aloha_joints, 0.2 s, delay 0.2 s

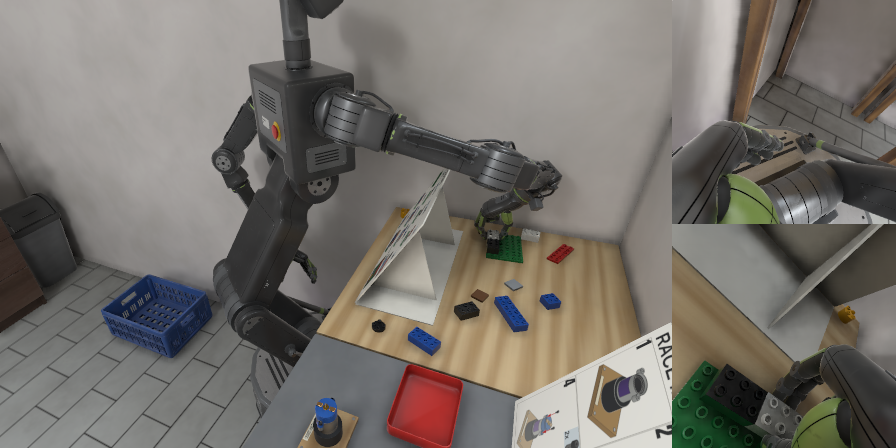R joints 68 43 -92 59 117 -82 -125, 469 -284 804, 9 2 -100, -67 74 -4, 26, tips 15 25 124, 24 65 126, 6 66 125, -10 42 56, -22 42 51. L joints -37 25 -28 68 130 -33 -81, -9 111 556, -35 -70 -63, -94 27 21, 96, tips 15 12 123, 21 -106 124, 4 -106 125, -12 -107 122, -28 -104 102. Torso joints 450. Base. Camera -365 -948 1464, 37 76 -53, 89 -46 -4
[-0.650, 0.436, -0.490, 1.188, 2.272, -0.570, -1.414, 1.00, 0.015, 0.012, 0.123, 0.021, -0.106, 0.124, 0.004, -0.106, 0.125, -0.012, -0.107, 0.122, -0.028, -0.104, 0.102, 1.195, 0.743, -1.600, 1.035, 2.050, -1.427, -2.180, 0.27, 0.015, 0.025, 0.124, 0.024, 0.065, 0.126, 0.006, 0.066, 0.125, -0.010, 0.042, 0.056, -0.022, 0.042, 0.051, 0.450, 0.000, 0.000, 0.000]

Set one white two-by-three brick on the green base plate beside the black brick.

[-0.650, 0.436, -0.491, 1.188, 2.272, -0.569, -1.412, 1.00, 0.015, 0.012, 0.123, 0.021, -0.106, 0.124, 0.004, -0.106, 0.125, -0.013, -0.107, 0.122, -0.028, -0.104, 0.102, 1.174, 0.726, -1.597, 0.999, 2.049, -1.424, -2.203, 0.11, 0.019, 0.057, 0.113, 0.021, 0.047, 0.119, 0.006, 0.052, 0.119, -0.010, 0.042, 0.057, -0.021, 0.042, 0.050, 0.450, 0.000, 0.000, 0.000]
